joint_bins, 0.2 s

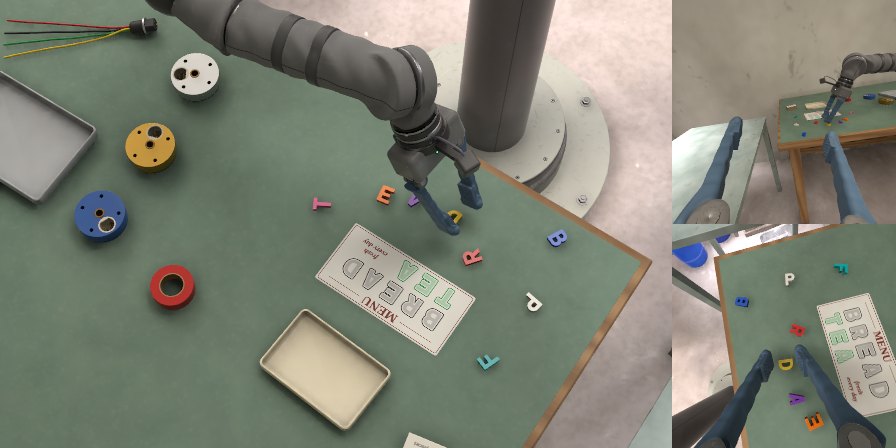R joints 15 67 -28 127 -145 82 -9, 462 -305 861, 38 22 -90, 51 -86 0, 34. L joints -7 59 -18 140 80 -16 141, 415 105 1029, 56 -83 -7, -80 -51 -32, 124. Camera 1026 -619 2265, -39 10 -91, 33 94 -4

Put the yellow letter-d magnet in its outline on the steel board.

128 127 127 128 127 128 128 71 128 128 128 128 128 128 128 255
